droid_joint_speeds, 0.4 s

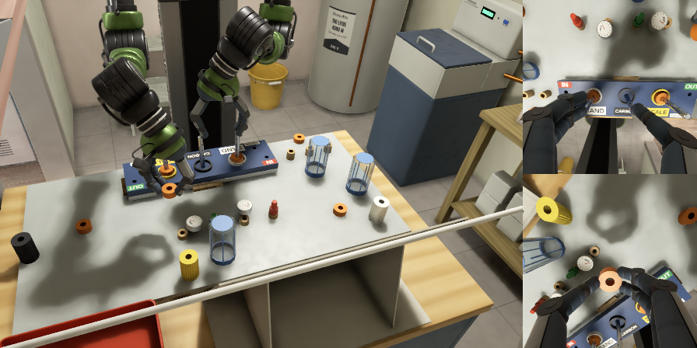R joints 1 16 96 33 -87 128, 594 -169 129, 1 0 -100, -55 -84 -1, 23, tips 0 -21 145, 12 18 147, -12 19 147. L joints -27 12 109 33 -99 127, 472 -34 173, 3 4 -100, -1 -100 -4, 63, tips 0 40 146, 12 -39 147, -12 -39 147. Torso joints 734. Base. Camera 1239 -172 722, -72 23 -66, 26 96 5

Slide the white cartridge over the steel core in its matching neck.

[-0.25, -0.34, 0.65, 0.11, -0.36, 0.01, 0.93, 0.000, 0.000, 0.000, 0.000, 0.000, 0.000, 0.000, 0.000, 0.000, 0.42, -0.02, -0.06, -0.11, 0.22, 0.18, 0.50, 0.000, 0.000, 0.000, 0.000, 0.000, 0.000, 0.000, 0.000, 0.000, 0.000, 0.000, 0.000, 0.000]
